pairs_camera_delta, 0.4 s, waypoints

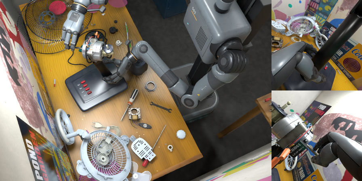R -265 -191 1134, -27 75 61, -20 57 -80, 20, tips 17 29 124, 25 65 125, 6 65 124, -13 40 67. L -154 -102 1389, -93 10 36, 1 -95 31, 75, tips 17 -1 123, 28 -93 124, 6 -93 125, -17 -93 121. Base. Camera 1384, 4 -38 -93

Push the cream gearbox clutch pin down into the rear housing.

R: position x=+4 y=+7 z=+3 rotation rx=-1.8 ry=+0.4 rz=+3.3 grip=+1 thumb thumb_x=+0 thumb_y=+0 thumb_z=+0 index index_x=+0 index_y=+0 index_z=+0 middle middle_x=+0 middle_y=+0 middle_z=+0 ring ring_x=+0 ring_y=+0 ring_z=+0 | L: position x=+62 y=-5 z=-40 rotation rx=+0.0 ry=+0.0 rz=-0.1 grip=-1 thumb thumb_x=+0 thumb_y=+0 thumb_z=+0 index index_x=+0 index_y=+0 index_z=+0 middle middle_x=+0 middle_y=+0 middle_z=+0 ring ring_x=+0 ring_y=+0 ring_z=+0 | base forward=+0 left=+0 turn_left=+0.0
